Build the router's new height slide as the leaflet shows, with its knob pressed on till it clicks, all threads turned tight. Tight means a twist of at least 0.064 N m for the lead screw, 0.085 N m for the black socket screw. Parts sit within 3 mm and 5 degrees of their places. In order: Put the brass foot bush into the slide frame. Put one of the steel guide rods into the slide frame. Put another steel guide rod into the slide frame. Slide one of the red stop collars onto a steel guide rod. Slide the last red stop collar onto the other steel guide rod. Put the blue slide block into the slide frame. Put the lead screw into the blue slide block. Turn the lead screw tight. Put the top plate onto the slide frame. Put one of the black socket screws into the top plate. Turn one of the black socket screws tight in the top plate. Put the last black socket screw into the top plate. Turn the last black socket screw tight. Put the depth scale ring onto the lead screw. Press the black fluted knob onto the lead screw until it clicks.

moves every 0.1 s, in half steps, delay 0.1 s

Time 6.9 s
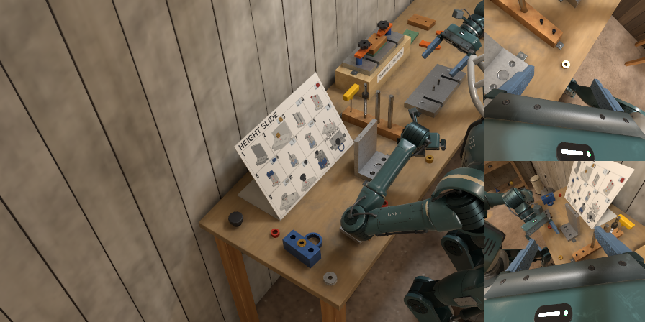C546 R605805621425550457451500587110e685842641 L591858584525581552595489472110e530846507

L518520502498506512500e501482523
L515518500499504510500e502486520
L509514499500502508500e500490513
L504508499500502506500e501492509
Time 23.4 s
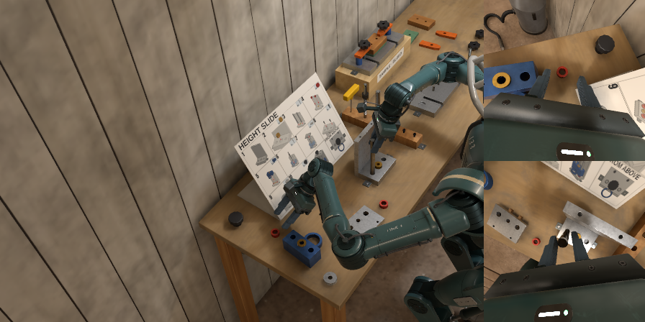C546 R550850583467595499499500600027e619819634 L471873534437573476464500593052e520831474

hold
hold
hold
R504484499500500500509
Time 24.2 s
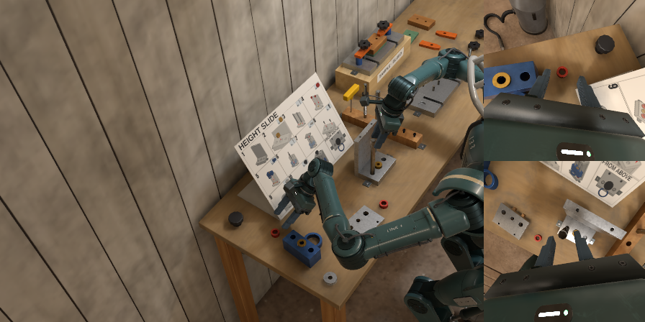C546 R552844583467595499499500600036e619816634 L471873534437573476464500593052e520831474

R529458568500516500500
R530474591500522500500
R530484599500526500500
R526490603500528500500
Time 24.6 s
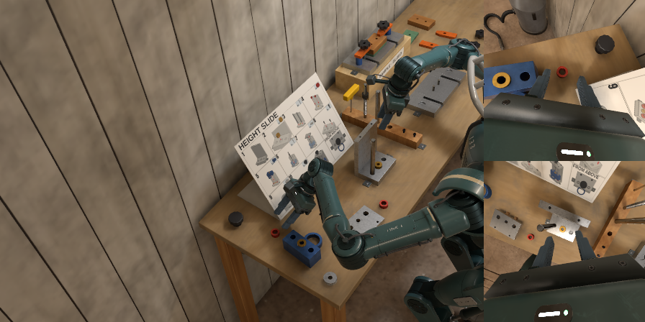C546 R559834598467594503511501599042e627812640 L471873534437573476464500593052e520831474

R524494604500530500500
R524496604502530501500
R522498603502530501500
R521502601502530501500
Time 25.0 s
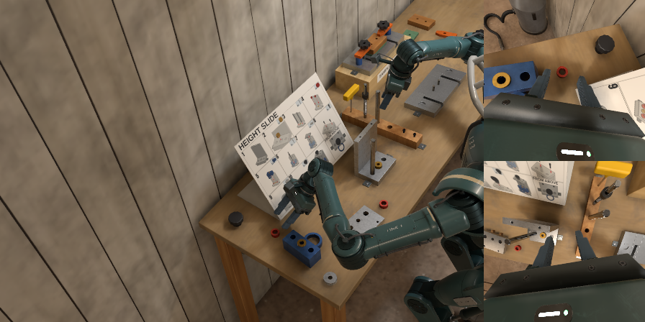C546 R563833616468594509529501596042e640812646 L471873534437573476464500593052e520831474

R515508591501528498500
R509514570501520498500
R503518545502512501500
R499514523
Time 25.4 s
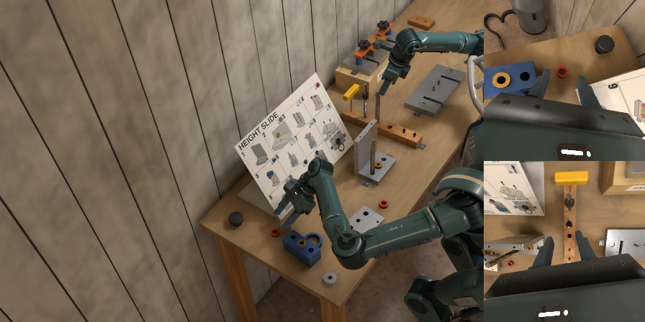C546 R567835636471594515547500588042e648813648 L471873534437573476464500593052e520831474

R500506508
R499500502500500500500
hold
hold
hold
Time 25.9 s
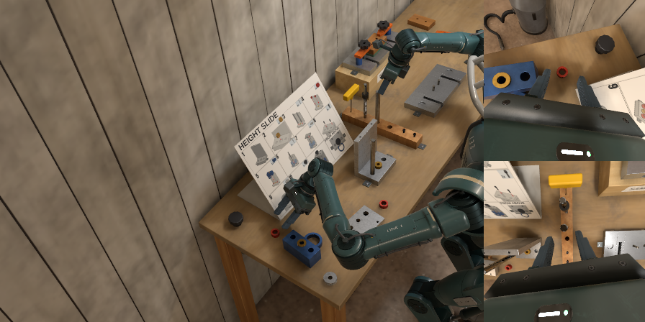C546 R567836638471594516549500587042e649814648 L471873534437573476464500593052e520831474

R495520503
R487542507
R486554512
R486550512499500502488
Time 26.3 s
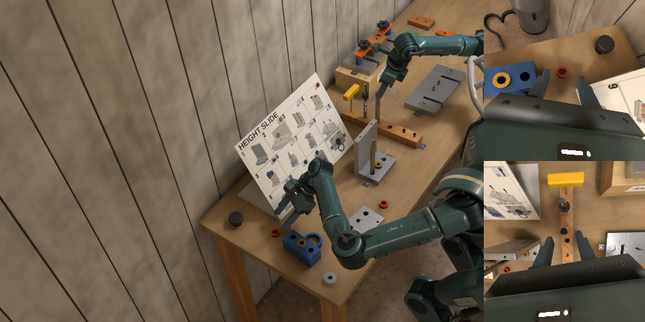C546 R566840639471594516548500587042e649816648 L471873534437573476464500593052e520831474

R489542509
R490530505
R493516502
R498506499
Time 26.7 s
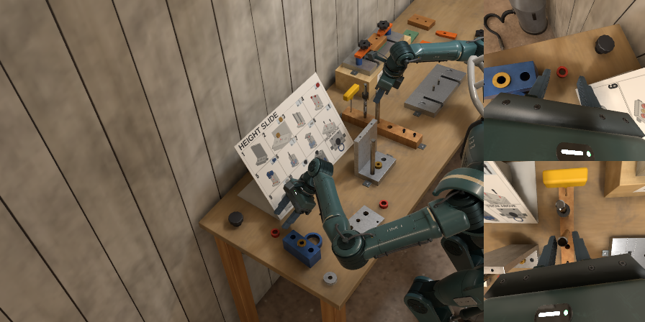C546 R563849641470594516548501587030e649819648 L471873534437573476464500593052e520831474

hold
hold
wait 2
R500500500500500500470
hold
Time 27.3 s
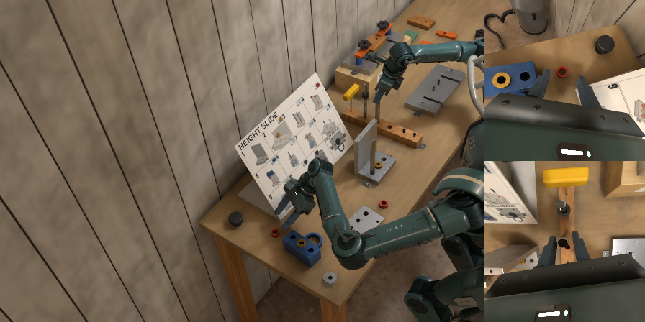C546 R563850641470594516548500587030e649820648 L471873534437573476464500593052e520831474

hold
hold
hold
hold
R500490500
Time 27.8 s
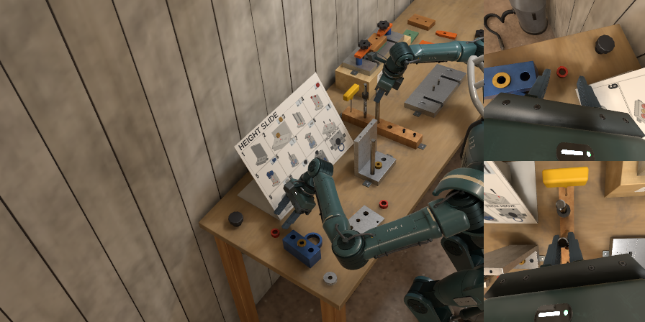C546 R563850641470594516549500587015e649820648 L471873534437573476464500593052e520831474

R500474500
R500456500
R500446500
R502446482500494500500
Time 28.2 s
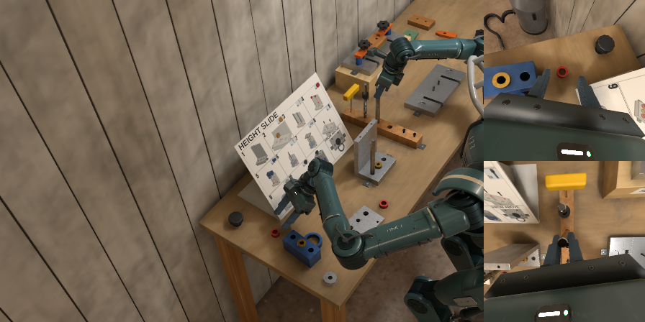C546 R563845641470594516548500587015e648818648 L471873534437573476464500593052e520831474

R507456445500484500500
R511474411500474500500
R511494392500468500500
R509512385500466500500
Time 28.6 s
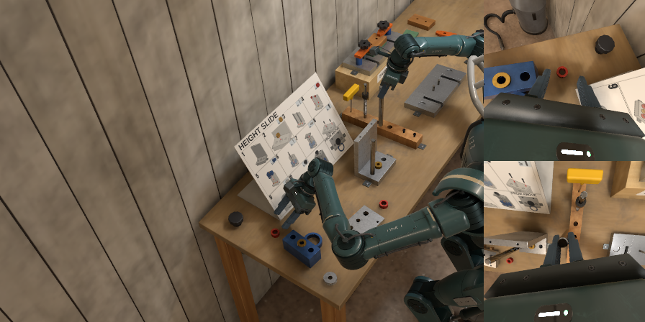C546 R564837628468594512537500593015e646814648 L471873534437573476464500593052e520831474

R504524386500468500500
R500524401500476500500
R497520430500486500500
R496512459e478498491
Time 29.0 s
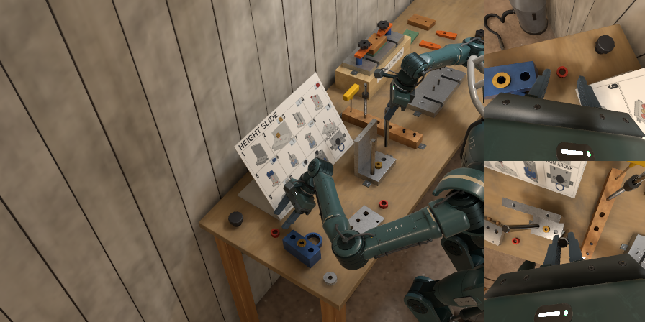C546 R565841606467594506517500598015e640817645 L471873534437573476464500593052e520831474

R498506479500498500500
R499500491
hold
hold
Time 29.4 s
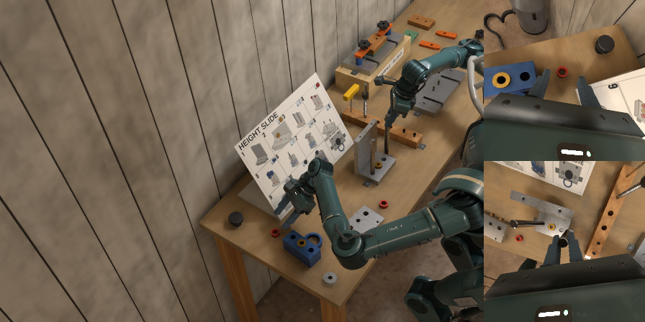C546 R564843602467594506516500599015e636817644 L471873534437573476464500593052e520831474

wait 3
R499498497
R495498494
R494500492
R495500490
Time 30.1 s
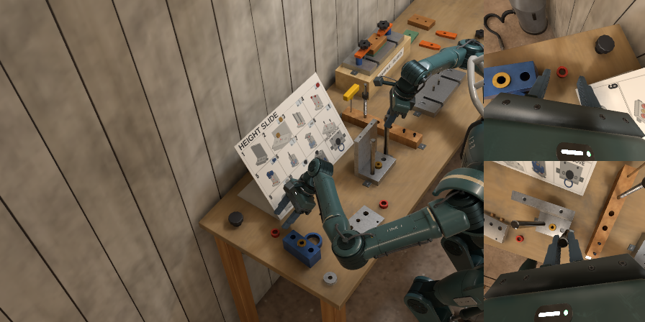C546 R564843602467594506516500599015e636817644 L471873534437573476464500593052e520831474

R495500488
R493498489
R493498489
R495500490
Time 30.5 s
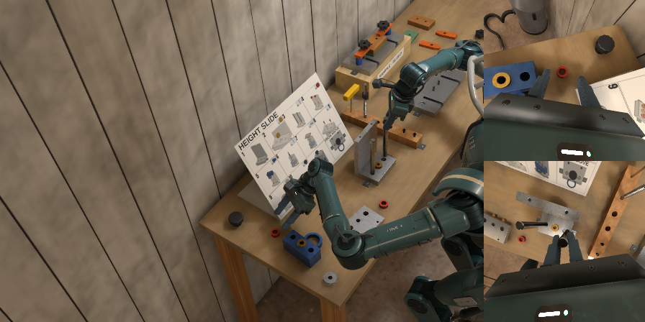C546 R562843599467594506516500599015e634817643 L471873534437573476464500593052e520831474

R495500490
R496502492
R497506495
R501510498498500499500
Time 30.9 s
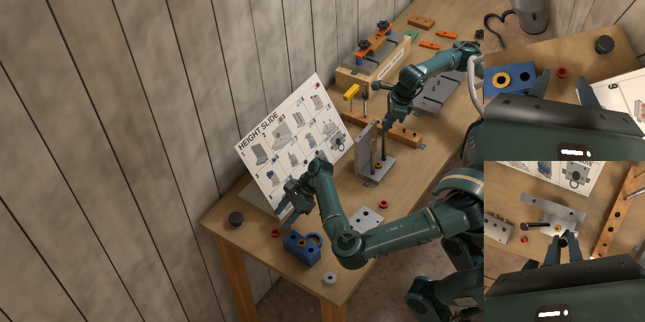C546 R561843598467594506516500599015e632817642 L471873534437573476464500593052e520831474

R500512500
R502510501
R500510500
R500510500
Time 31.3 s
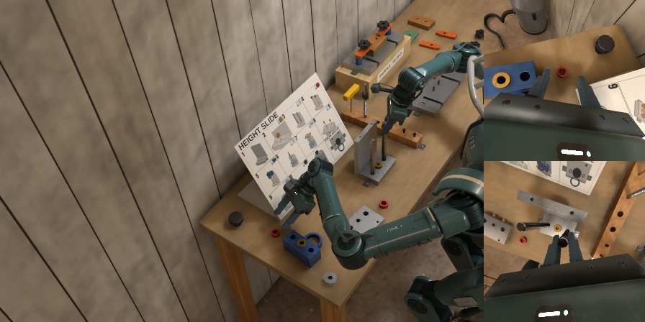C546 R561846598467594505516500599015e632818642 L471873534437573476464500593052e520831474

R500510500
R500510500
R501510498
R501510498500500500512
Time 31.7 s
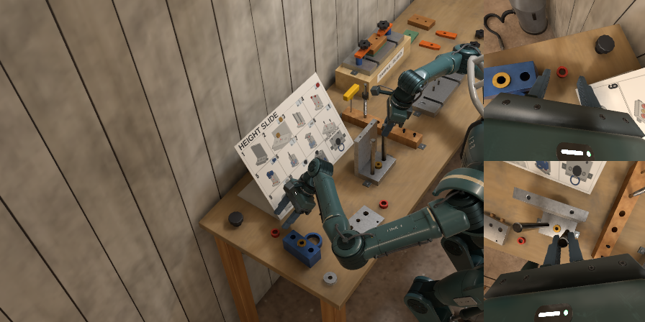C546 R561848598467594505516500599015e633820642 L471873534437573476464500593052e520831474

R502506501
R502504501
hold
hold
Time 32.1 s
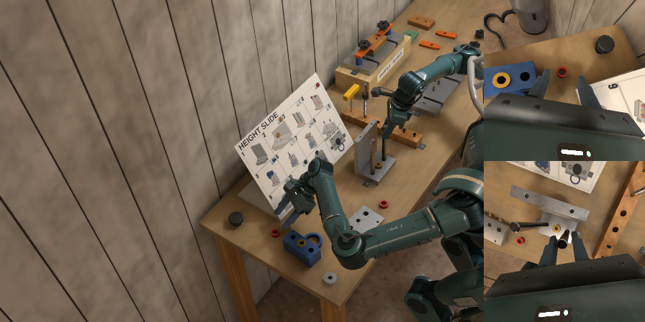C546 R561850598467594505516500599027e633820642 L471873534437573476464500593052e520831474

hold
hold
L492506493
L481514488
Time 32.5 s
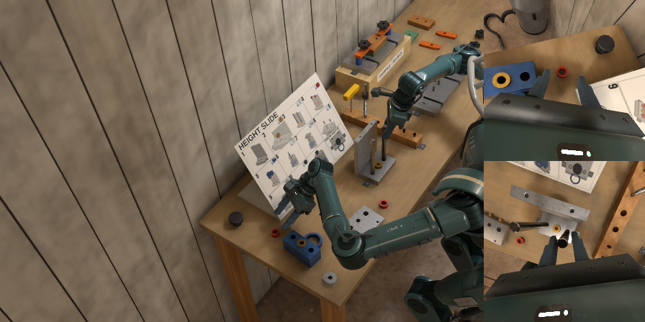C546 R561850598467594505516500599027e633821642 L471873534437573476464500593052e520831474

L477526486
L480536491
L483538493
L487532496500500500490
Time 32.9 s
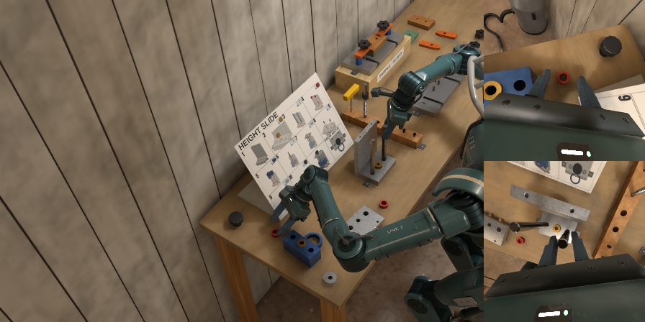C546 R561850598467594505516500599027e633821642 L467878532437573475464500593052e520833473

L490528497
L492524498
L496514499
hold
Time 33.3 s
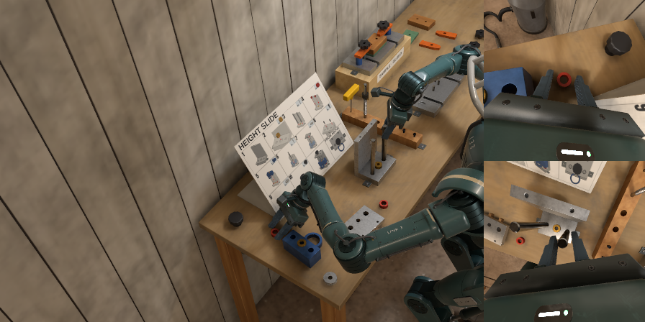C546 R561850598467594505516500599027e633821642 L465884531437573475464500593042e521835473

L500500500
hold
hold
hold
hold
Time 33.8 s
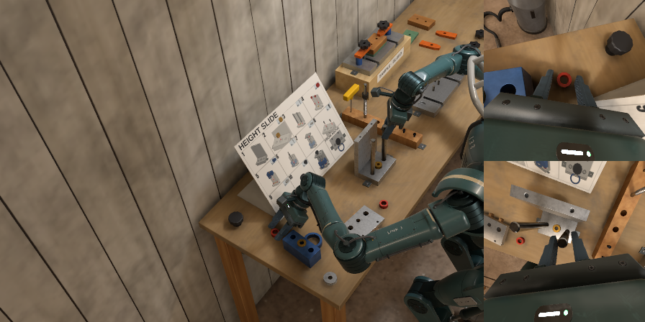C546 R561850598467594505516500599027e633821642 L465884531437573475464500593042e521835473

L500500500500500500460
L500500500500500500460
L500500500500500500460
hold
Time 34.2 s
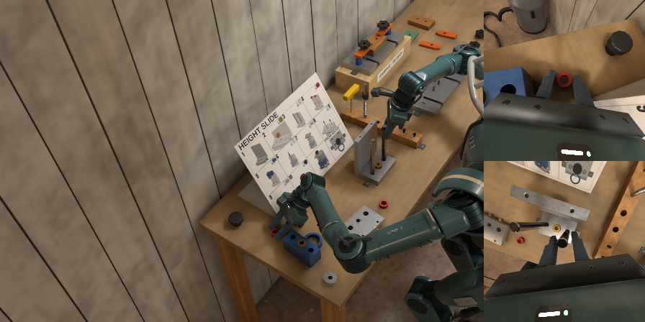C546 R561850598467594505516500599027e633821642 L464884531437573475464500593032e521835473

hold
hold
R502492501500500500509 L500490500
R509476499 L500474500
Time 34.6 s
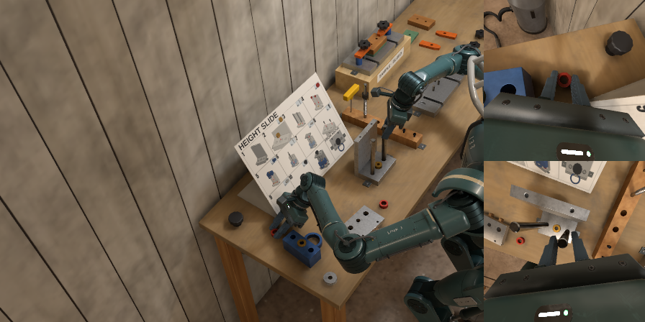C546 R561850598467594505516500599027e633821642 L465884531437573475464500593027e521835473

R515456498 L505460506500508500500
R520442498 L514454517500520500500
R526434504500504500514e508452507 L523454528500532500500
R534428513500512500500e522434511 L527454534500538500500e500490485
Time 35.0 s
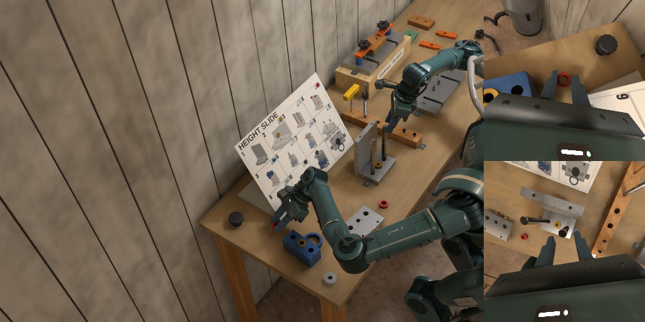C546 R564842597467594505516500599036e633817643 L466877532435573480470500595027e520832471

R540428521502518501500e532428512 L531452535500540500500e499476477
R538434525502520501500e536432511 L535452536500540500500e497470476
R532446525500518500500e536442507 L538452539502540501500e498472480
R524458522501512498500e532450504 L541454542500540500500
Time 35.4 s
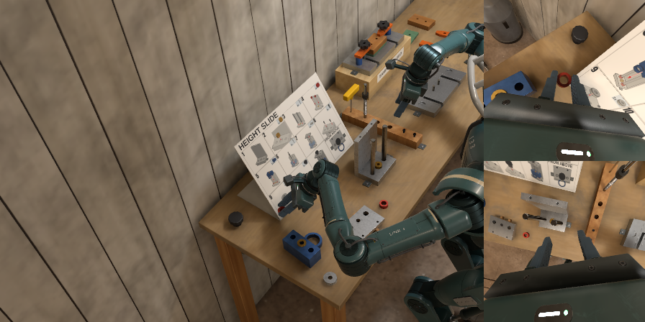C546 R572827601467594509526500596050e639803645 L472867540432573498498500600027e520827466

R515474513501506498500e522468503 L543454543500540500500
R506488506e510486501 L547456544500540500500
Re504496501 L550456547500540500500
L554456548500538500500
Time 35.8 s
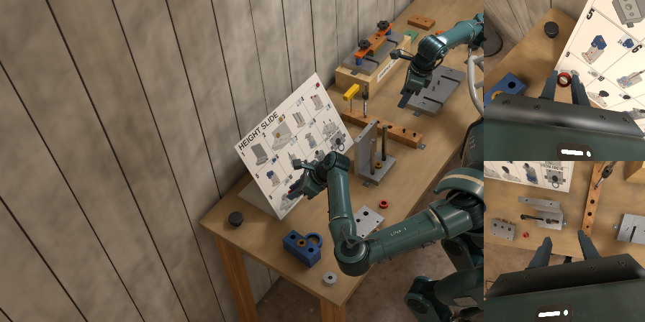C546 R575821604468594511532500595050e644796646 L481858549434573518527500596027e520824464

L557456552501540498500
L563456553501540498500
L567456555500540500500
L571458554500540500500
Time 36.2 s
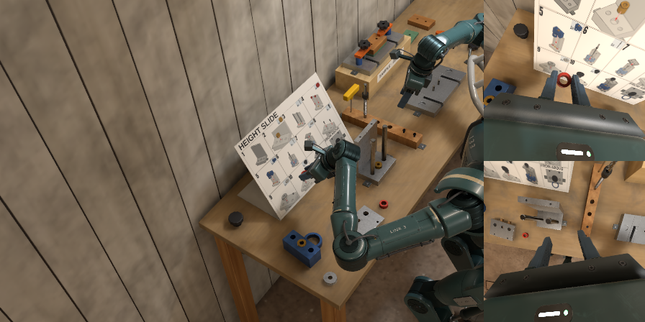C546 R575821604468594511532500595050e644795646 L495847561443573538556500583027e519821466

L577458556500540500500
L581460557500540500500
L586464559500540500500
L589466557500540500500e493484548
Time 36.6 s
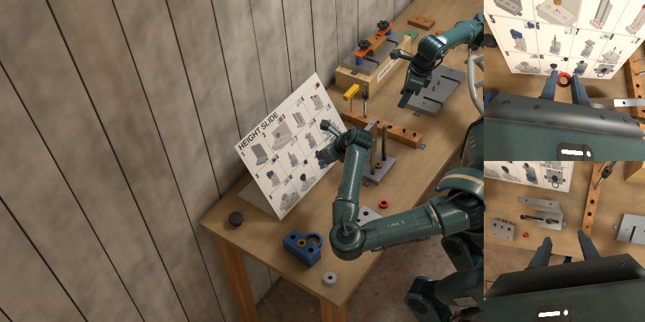C546 R575821604468594511532500595050e644795646 L511839573456573552577501563027e518819472

L590472554500540500500e495484549
L591478550501540498500
L587486542501540498500
L582494532500540500500
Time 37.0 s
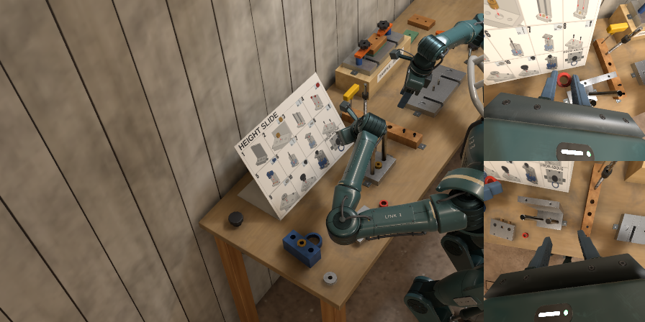C546 R575821604468594511532500595050e644796646 L530833584474573563592500539027e516816483

L573504521502538501500
L563512512503538499500
L547516502501534498500
L530516497500524500500
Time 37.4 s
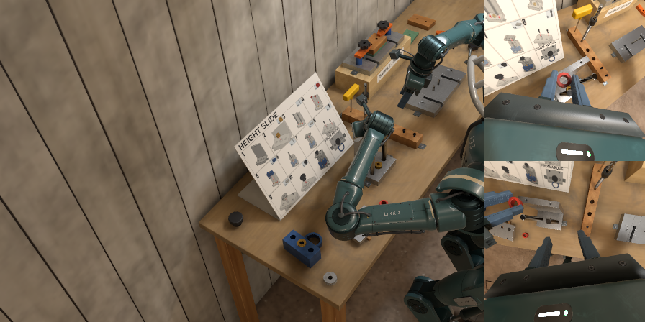C546 R575821604468594511532500595050e644796646 L545834588492573568599500512027e517818487

L516512497500516500500
L507508498
L503502499
L500500500500500500500
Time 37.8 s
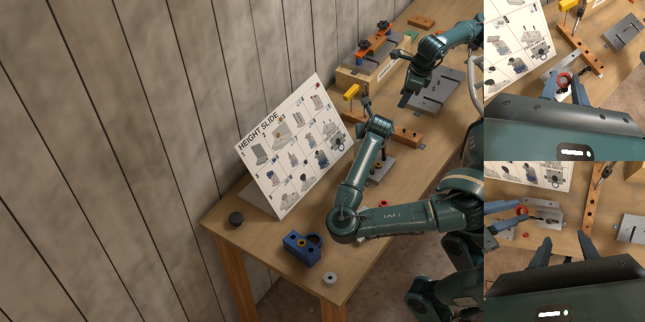C546 R575821604468594511532500595050e644796646 L548836587498573568600500502027e517820486

hold
hold
L500500500
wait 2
L507502485
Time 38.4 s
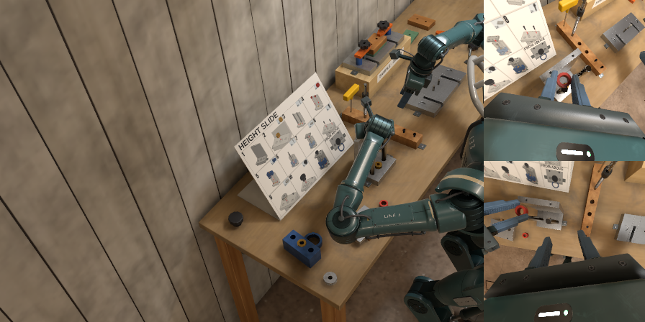C546 R575821604468594511532500595050e644796646 L548836587499573568600500502027e517820486

L513506473497500501500
L509512478
L505516491
L500520500
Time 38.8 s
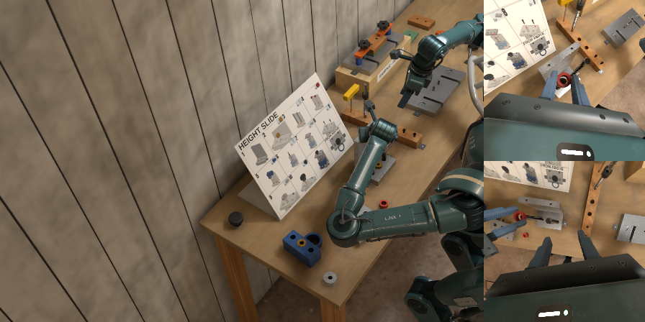C546 R575821604468594511532500595050e644796646 L550838583498574568600501502027e517820483

L500518500
hold
L500502500
L500500500
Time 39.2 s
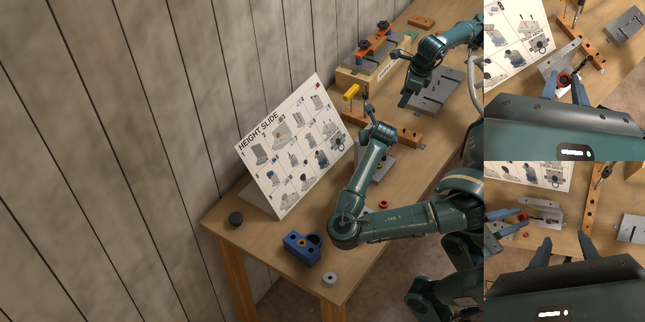C546 R575821604468594511532500595050e644796646 L550841583498574568600501502027e517822483

hold
L500504500
L500526500
L500552500e504524487
L500574500e506534481
L500584500e509538484
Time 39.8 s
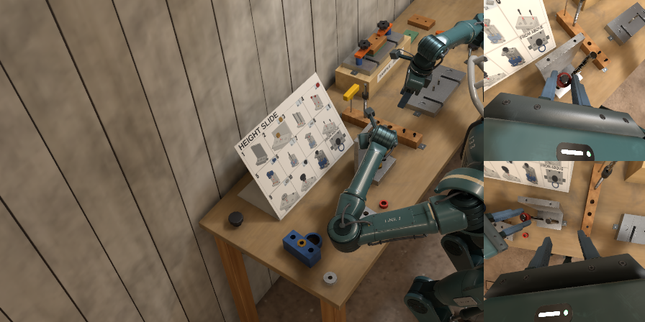C546 R575821604468594511532500595050e644796646 L550844583498574567600501502027e518824482

L500590500e510542482
L500590500
L501586498
L501578498
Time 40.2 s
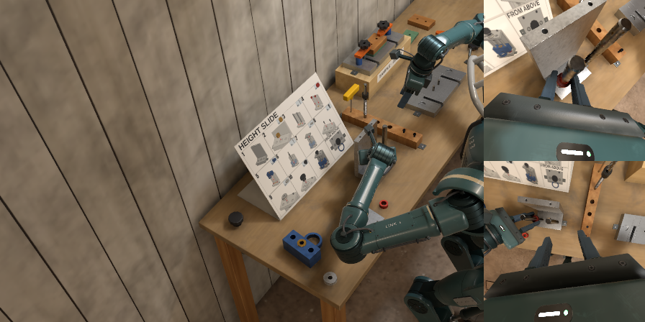C546 R575821604468594511532500595050e644796646 L549864584498574567600501502027e520833478

L500558500
L500538500
L500520500
L500508500501500498512
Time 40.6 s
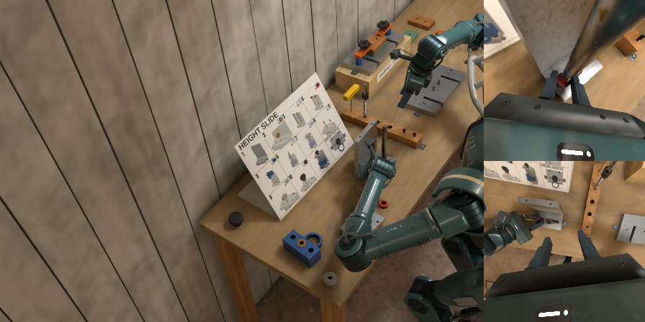C546 R575821604468594511532500595050e644796646 L550877583498574567600501502027e522839477

hold
L498500499500500500500
hold
L500500500
hold
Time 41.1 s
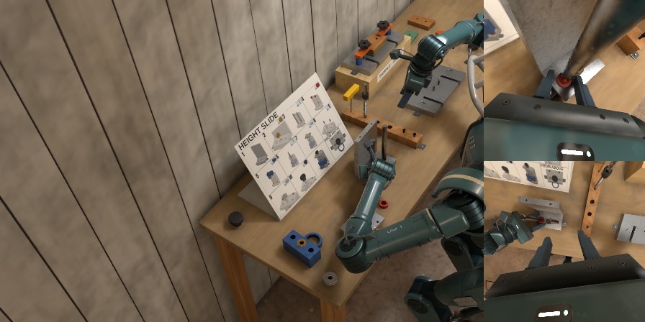C546 R575821604468594511532500595050e644796646 L549878583498574568600501502039e523840476

hold
R497514482499496502500 L500478479
R494532465500492506500 L497456457500498500540
R488548444501484509500 L474458444496484501540e493464450
R484558432503478511500 L450474440492472500540e499466451
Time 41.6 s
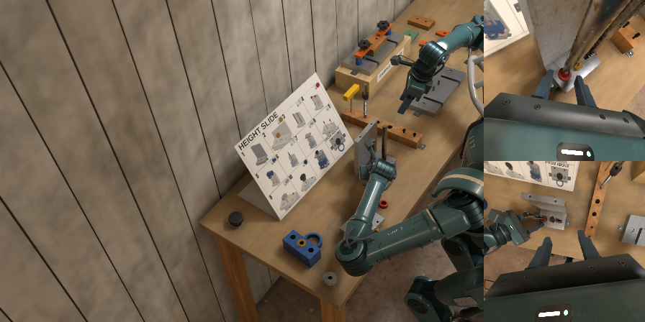C546 R574825599465593510528500596050e643797646 L549873578497574568600501504046e522837472

R477566426503472516500 L435482440490464497532e504472449
R475568425503470518500 L433482439490462497500e505474451
R477570426500470519500 L437484440490460497500e505474458
R477572428498470518500 L436486442490460497500
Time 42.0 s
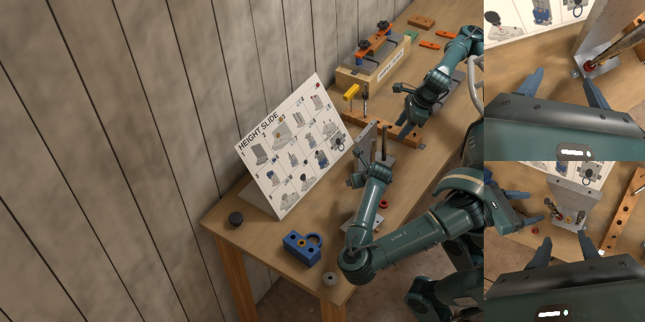C546 R570837586455589505511500599050e635804644 L537869566484578561597500526077e522831462

R479574428498470518500 L442486446490460497500
R480576431499470516500 L444488451490462497500
R481580433497470516500 L447488454491462495500
R480580437495472517500 L451490455491462495500
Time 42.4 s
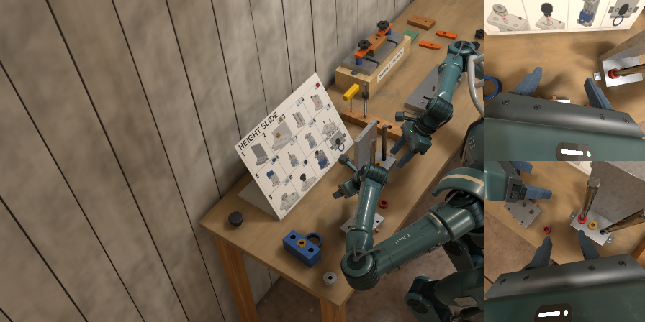C546 R565855569443582493487500599050e629815641 L524866554469582547584500555082e524826455

R481578440495474517500e491560482 L457492457493460496500
R483572447495476515500e495554484 L458494460494460494500
R486558458496480511500 L461494463494462492500
R490542472498486508500 L463496463494462492500
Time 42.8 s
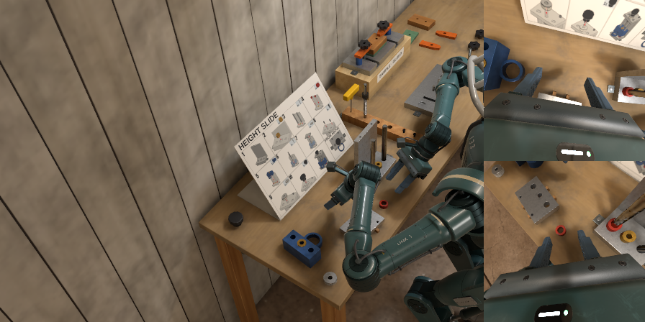C546 R561871557437575479469500595050e626828637 L515864545461586533565500576082e524824453

R494522486499492504500 L467496466494462492500
R497508495499496502500 L468498467494460492500
L472498470494460492500
L474500471496462492500e497492503
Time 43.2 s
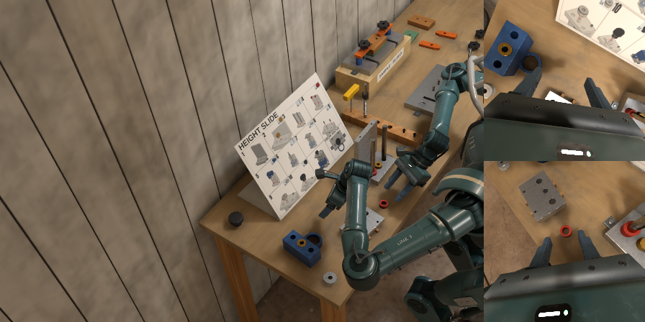C546 R560875554436573475464500593050e626833635 L508863538459589519541500591082e524824453

L475500471497462491500
L475500471497462491500
L479502474497462491500
L479502474499462491500
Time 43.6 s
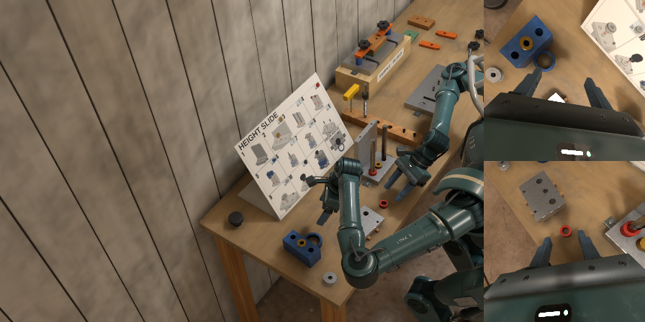C546 R560875554436573475464500593050e627833635 L503863532462592506514500599082e523823454

L480502477500460492500
L482504478500460492500
L485506481501462490500
L487506481501462490500
